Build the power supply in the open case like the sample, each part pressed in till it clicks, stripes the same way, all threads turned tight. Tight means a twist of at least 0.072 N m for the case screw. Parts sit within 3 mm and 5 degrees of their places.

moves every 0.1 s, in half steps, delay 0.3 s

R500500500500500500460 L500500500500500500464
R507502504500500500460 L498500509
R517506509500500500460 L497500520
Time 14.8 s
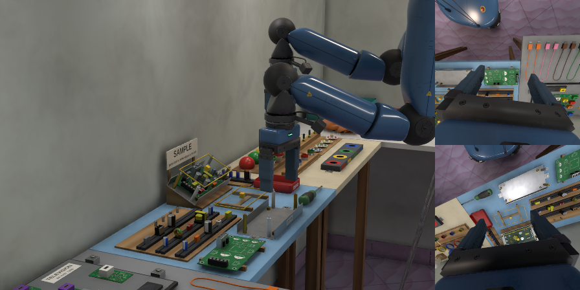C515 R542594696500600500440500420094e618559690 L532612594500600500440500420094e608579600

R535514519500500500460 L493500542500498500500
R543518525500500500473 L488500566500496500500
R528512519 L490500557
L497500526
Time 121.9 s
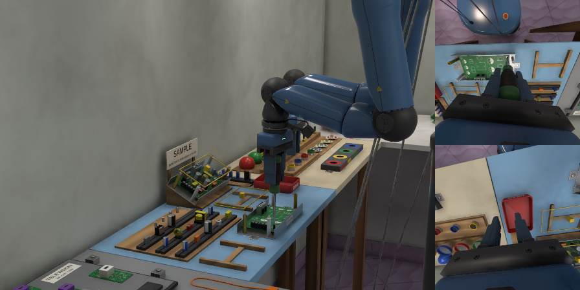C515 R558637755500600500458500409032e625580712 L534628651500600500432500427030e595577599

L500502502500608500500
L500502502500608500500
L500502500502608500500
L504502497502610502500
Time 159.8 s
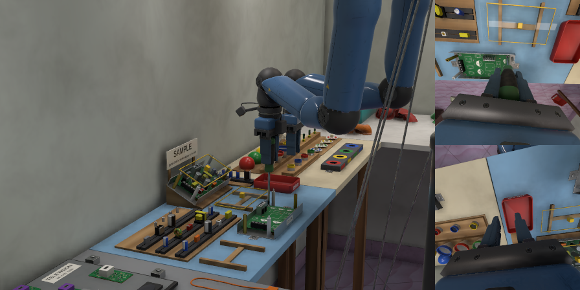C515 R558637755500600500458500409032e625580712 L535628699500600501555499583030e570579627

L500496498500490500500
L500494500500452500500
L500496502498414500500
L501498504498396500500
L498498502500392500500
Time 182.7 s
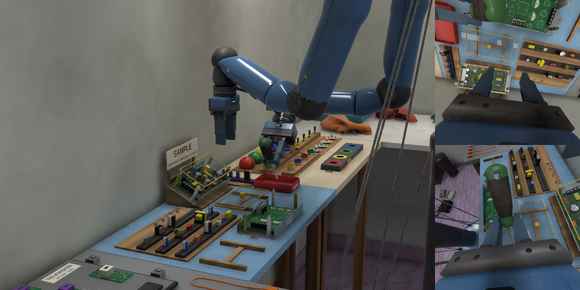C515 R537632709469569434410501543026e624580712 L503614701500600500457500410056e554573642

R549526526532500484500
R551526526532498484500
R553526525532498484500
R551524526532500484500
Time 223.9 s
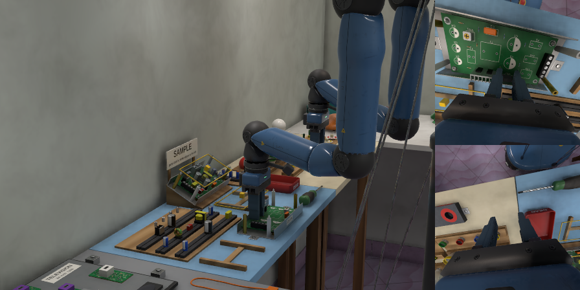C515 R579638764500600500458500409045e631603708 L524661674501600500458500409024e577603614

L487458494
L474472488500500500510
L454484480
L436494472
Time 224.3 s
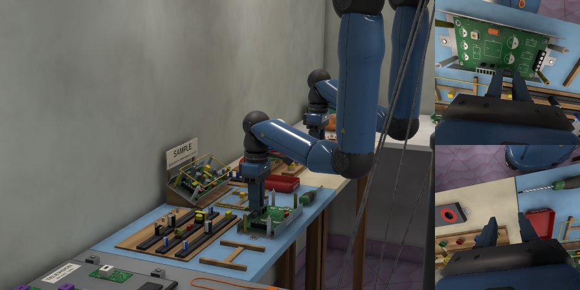C515 R579638764500600500458500409045e631603708 L524653674501600500458500409024e577603615

L423498465
L412498460
L407498457498502502500
L408498459
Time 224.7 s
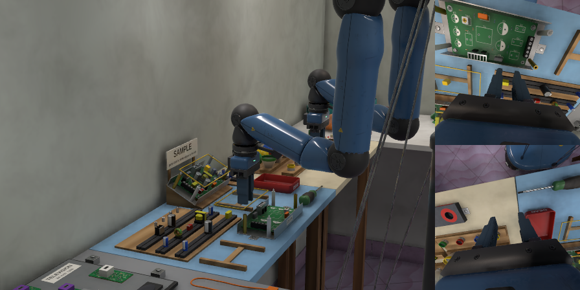C515 R579638764500600500458500409045e631603708 L514649669501600500458501409024e574603618

L412498460
L421500463
L436514470
L456530479500502500500
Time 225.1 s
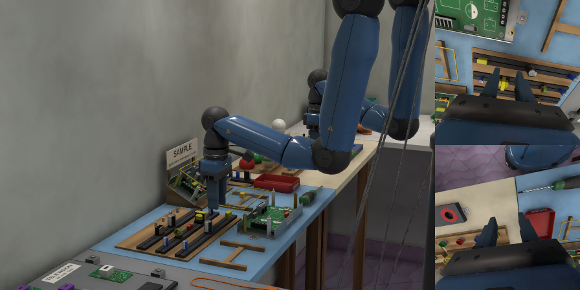C515 R579638764500600500458500409045e631603708 L494648660500600500457500410034e563602622

L478534490
L493528497500500502500
L500514500
hold
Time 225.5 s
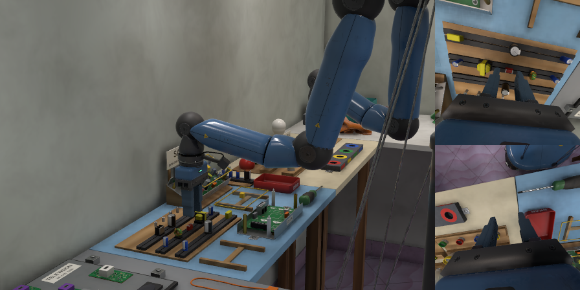C515 R579638764500600500458500409045e631603708 L480652653501600500456500410034e554600624

hold
L500500502
hold
hold
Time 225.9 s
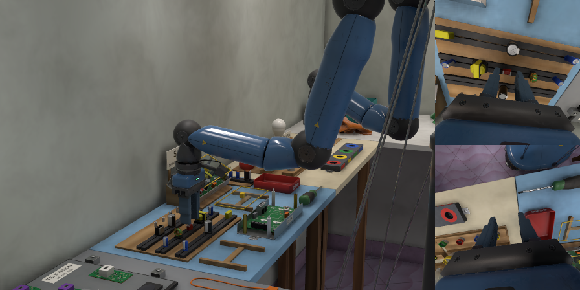C515 R579638764500600500458500409045e631603708 L479655653500600500456500410034e553600624

hold
L502510500
L502520502
L502522502
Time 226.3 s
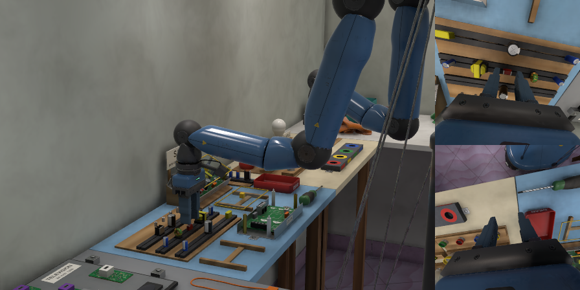C515 R579638764500600500458500409045e631603708 L479656653500600500456500410034e554600624

L500520500
L500514500
hold
hold
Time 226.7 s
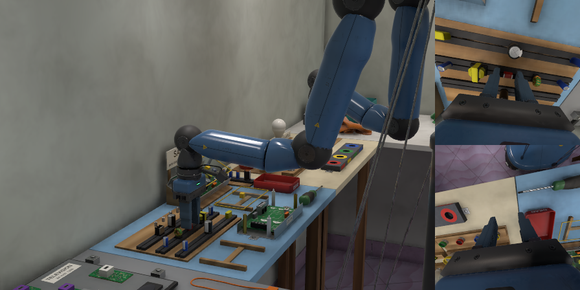C515 R579638764500600500458500409045e631603708 L479660653500600500456500410034e554600624

L500498498500500500466
hold
hold
hold
hold
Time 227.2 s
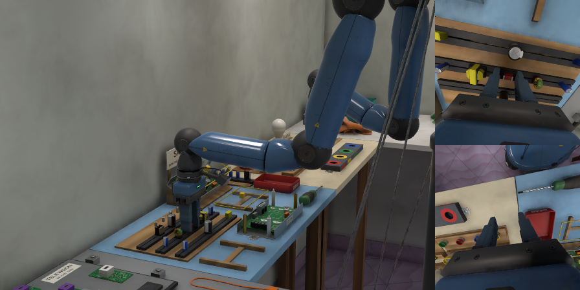C515 R579638764500600500458500409045e631603708 L479661653500600500456500410034e554600624

hold
hold
hold
hold
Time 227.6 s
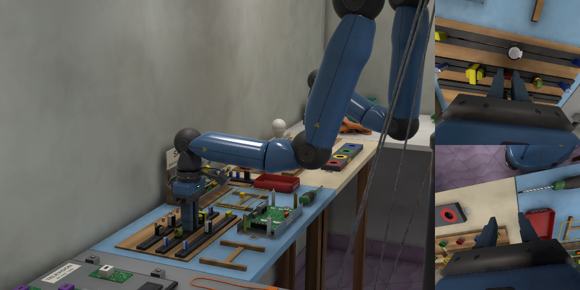C515 R579638764500600500458500409045e631603708 L479661653500600500456500410019e554600624

hold
L500488500
L502472502
L504450501
L512438500
L539448501
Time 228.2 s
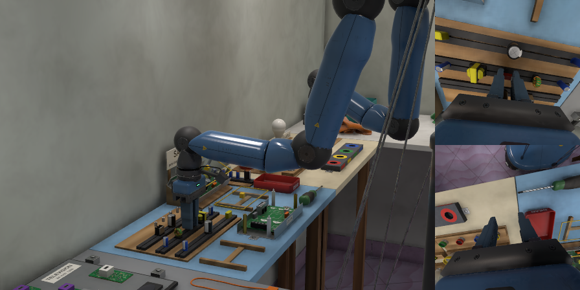C515 R579638764500600500458500409045e631603708 L479659653500600500456500410019e554600624

L566468505
L587484507500498500500
L599496507
L601500507
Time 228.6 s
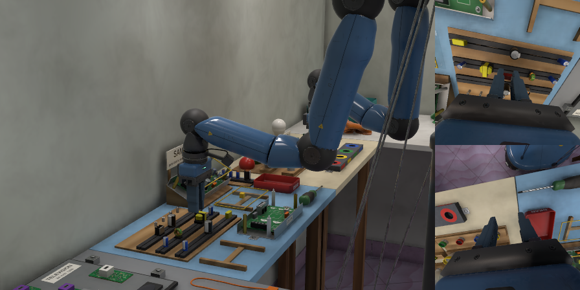C515 R579638764500600500458500409045e631603708 L485648654500600500456500410019e557600623

L601502507
L601502507
L601502507
L597504508
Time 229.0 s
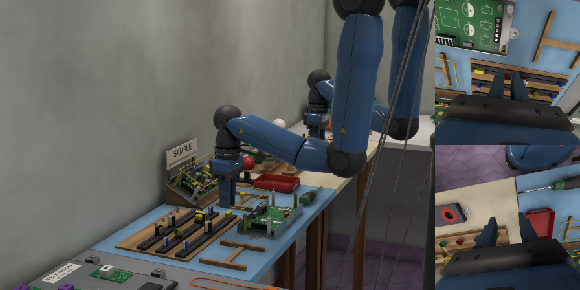C515 R579638764500600500458500409045e631603708 L507646655499600500457500410019e573603617

L587510507500498498500
L564532505
L539552503
L516548501
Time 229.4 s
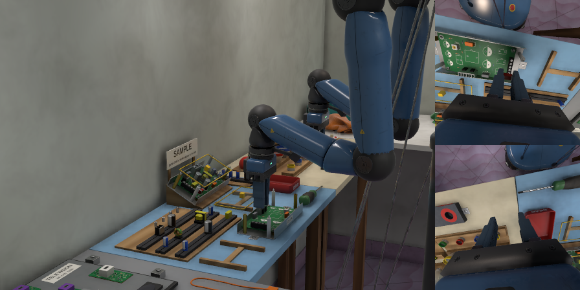C515 R579638764500600500458500409045e631603708 L528647657499600500457499410019e587602606

L504532501
L500516500
hold
hold
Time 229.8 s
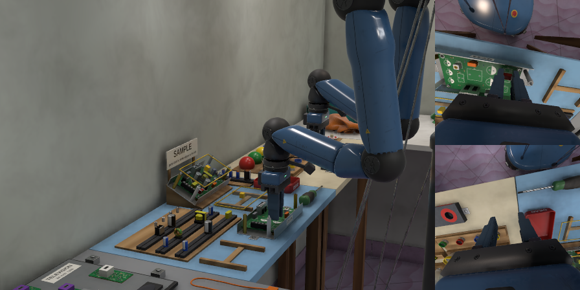C515 R579638764500600500458500409045e631603708 L536656658500600500458500409019e591600600

hold
hold
hold
hold
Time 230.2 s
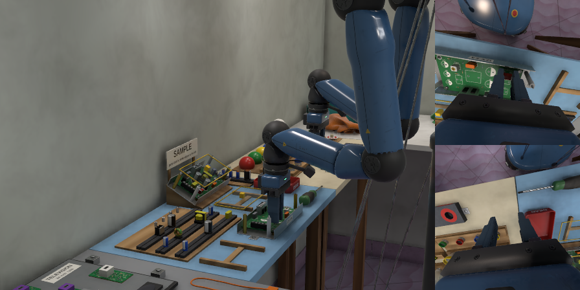C515 R579638764500600500458500409045e631603708 L536658658500600500458500409019e591600600

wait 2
L500508500
L500516500
L498514500
L500510500
L500508500
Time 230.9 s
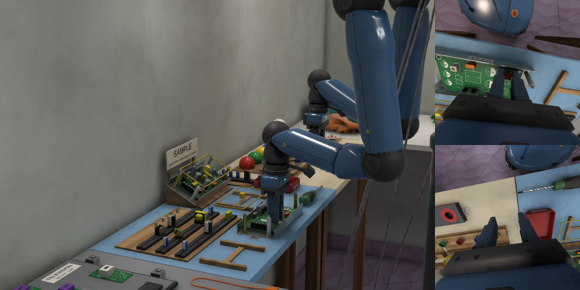C515 R579638764500600500458500409045e631603708 L536658658500600500458500409019e591600600

hold
hold
L500510500
L500514500
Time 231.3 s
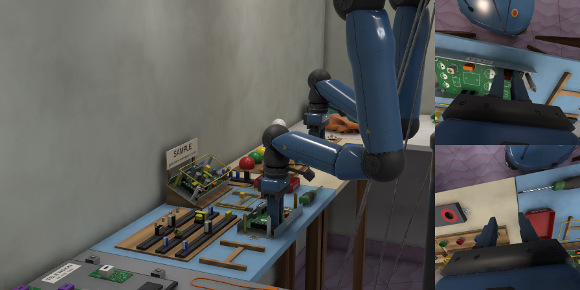C515 R579638764500600500458500409045e631603708 L536660658500600500458500409019e591600600

L500516500
L500516500
L500516500
hold
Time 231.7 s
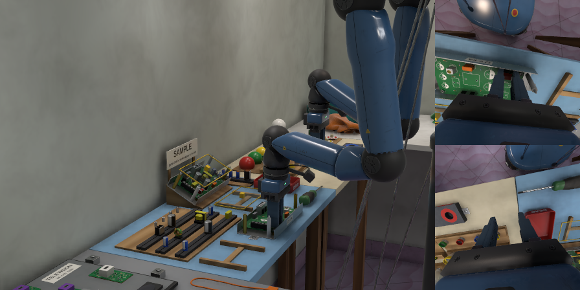C515 R579638764500600500458500409045e631603708 L536661658500600500458500409019e591600600

hold
L500512500
L500508500
L500504500
L500502502500500500510
L500500502500500500504
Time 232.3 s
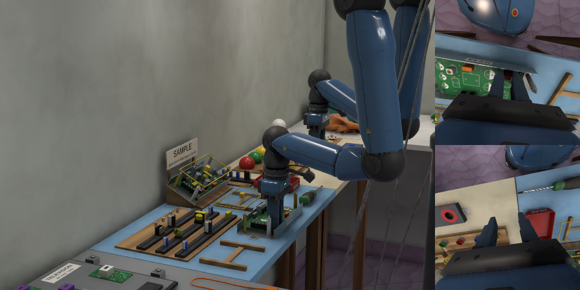C515 R579638764500600500458500409045e631603708 L536661658500600500458500409019e591600600

hold
hold
hold
hold
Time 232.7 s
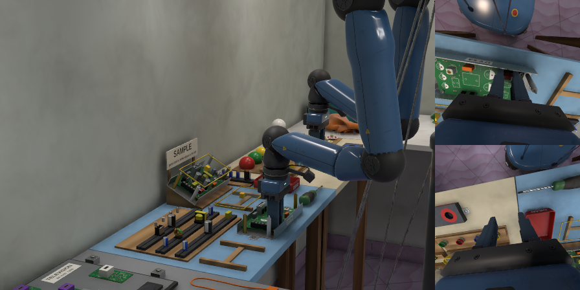C515 R579638764500600500458500409045e631603708 L536661658500600500458500409019e591600600

hold
hold
hold
hold
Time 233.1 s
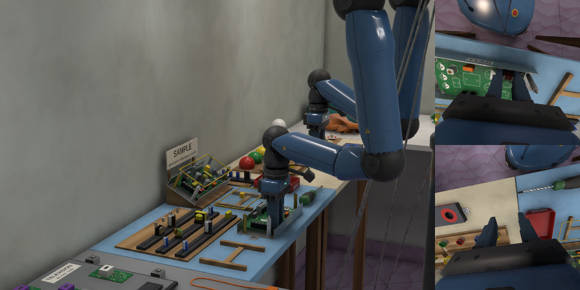C515 R579638765500600500458500409045e631603708 L536661658500600500458500409023e590600600

L500488500
L500476500
L500460498
L498452500
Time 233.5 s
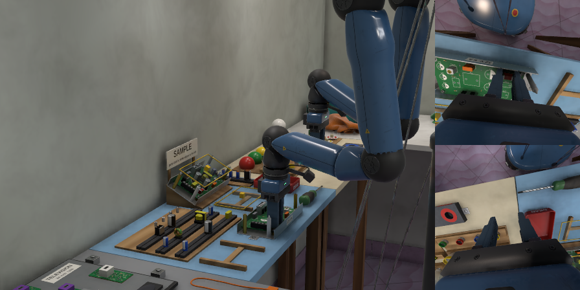C515 R579638764500600500458500409045e631603708 L536661658500600500458500409023e590600600

L489458506
L476470514500500500515
L460482525
L445494532
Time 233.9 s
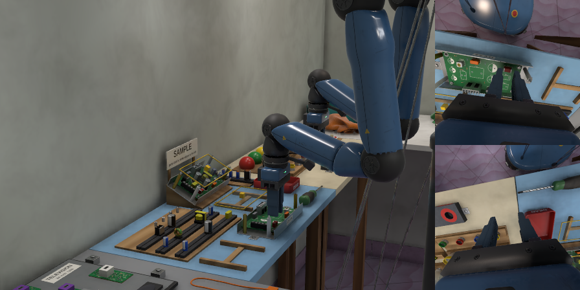C515 R579638764500600500458500409045e631603708 L535652658500600500458500409023e590600600

L430498539500502500500
L420498544
L420496544
L430498541
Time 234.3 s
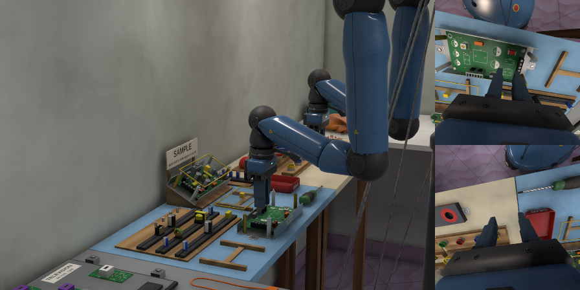C515 R579638764500600500458500409045e631603708 L525649664500600500458500409027e584602608

L447512532
L463524521
L482528511
L494524503
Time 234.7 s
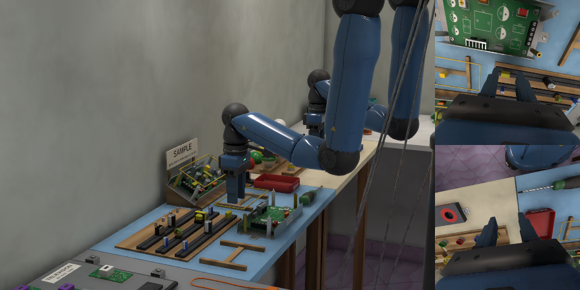C515 R579638764500600500458500409045e631603708 L508649673500600500457500410038e570602621

L500514500
hold
hold
hold
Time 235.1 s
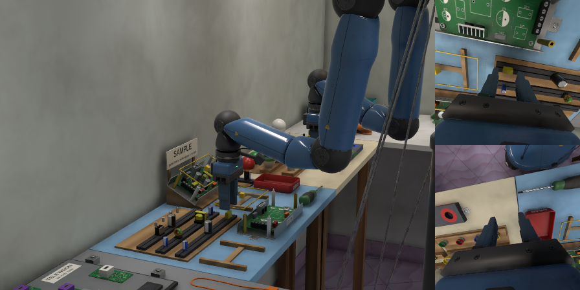C515 R579638764500600500458500409045e631603708 L505654675500600500457500410038e566602624

hold
L500508500
L500514500
L500516500
L500516500
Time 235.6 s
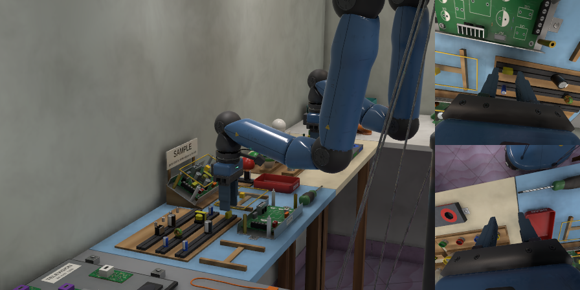C515 R579638764500600500458500409045e631603708 L505655675500600500457500410038e566602624

hold
hold
L500500500500502500462
hold
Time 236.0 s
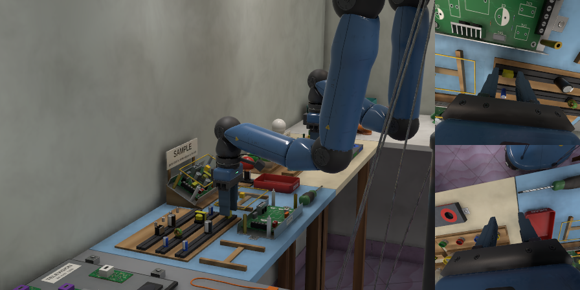C515 R579638764500600500458500409045e631603708 L505658675500600500457500410038e566602624

hold
hold
hold
hold
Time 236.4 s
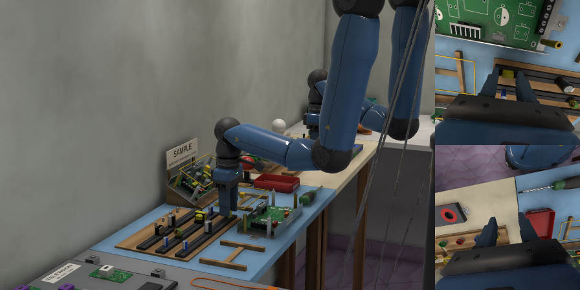C515 R579638764500600500458500409045e631603708 L505659675500600500456500410035e566602624

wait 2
L502488500
L502476500
L502458500
L506442497
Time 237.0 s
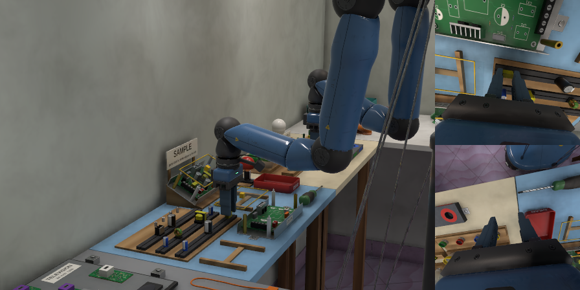C515 R579638764500600500458500409045e631603708 L505658675500600500456500410023e566602624

L524446486
L546462472500498500500
L564480460
L573494455
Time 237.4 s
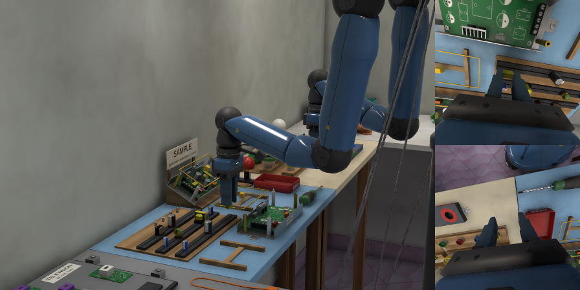C515 R579638764500600500458500409045e631603708 L505649675500600500456500410023e566602624

L573506455
L566516460500498498500
L544536474
L522552486
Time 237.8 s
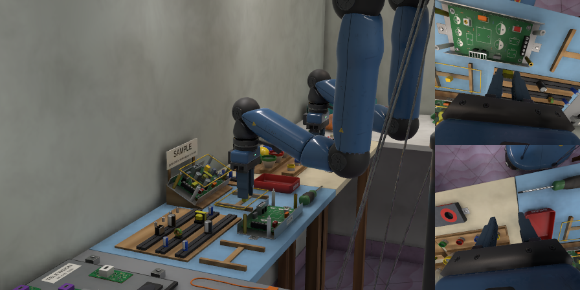C515 R579638764500600500458500409045e631603708 L518644667499600500457500410023e577603615

L509544494
L504528497
L500514500
hold
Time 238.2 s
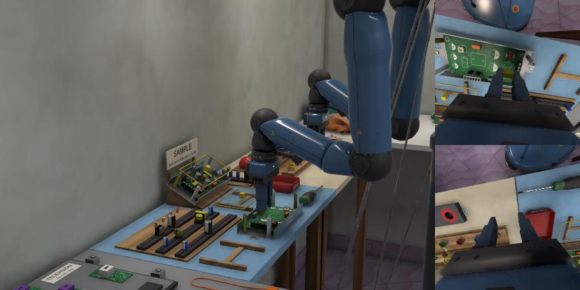C515 R579638764500600500458500409045e631603708 L529651661500600500458500409023e586602606

hold
hold
hold
hold
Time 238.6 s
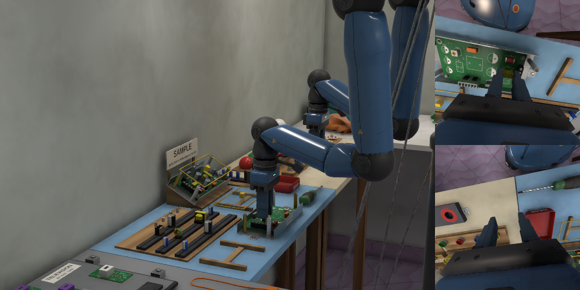C515 R579638764500600500458500409045e631603708 L529655661500600500458500409023e586602605

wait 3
L500508500
L500514500
L502514500
L500512500
hold
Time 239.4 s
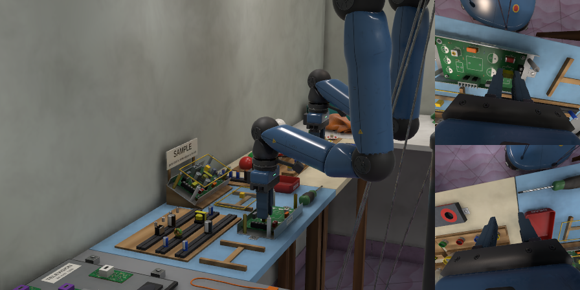C515 R579638764500600500458500409045e631603708 L529656661500600500458500409023e586602605

hold
hold
L500502500
L500500500500500500510
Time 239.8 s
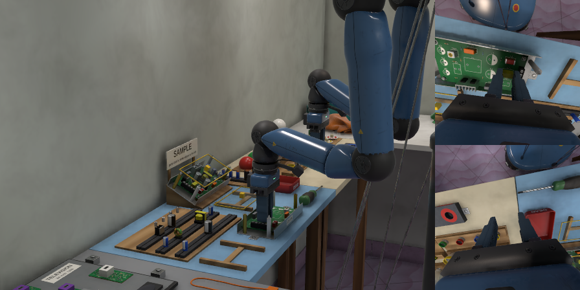C515 R579638764500600500458500409045e631603708 L529658661500600500458500409023e586602605

L500500500500500500504
hold
hold
L500498500
L500494500
